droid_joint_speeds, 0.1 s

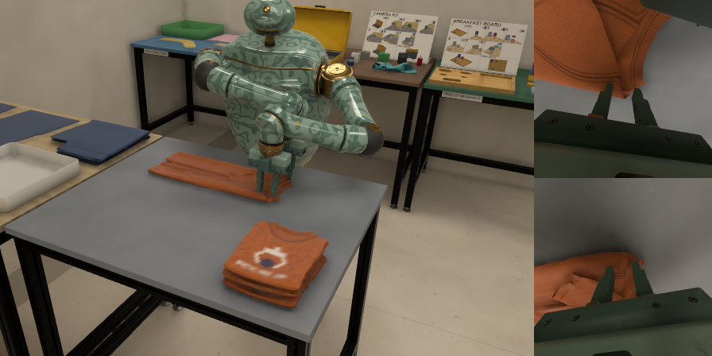R joints 115 -24 -101 71 -112 99 -117, 421 185 38, 7 -5 -100, 0 100 -5, 29. L joints 85 39 -63 102 124 -129 -75, 542 184 36, 0 -5 -100, -1 100 -5, 32. Torso joints 180. Base. Camera 1639 668 686, -81 -36 -45, -42 91 3

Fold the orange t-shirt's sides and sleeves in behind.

[-0.07, -0.01, -0.05, -0.03, -0.02, -0.05, 0.01, 0.74, -0.08, 0.00, 0.02, 0.00, -0.09, 0.04, -0.05, 0.71, 0.000, 0.000, 0.000, 0.00]
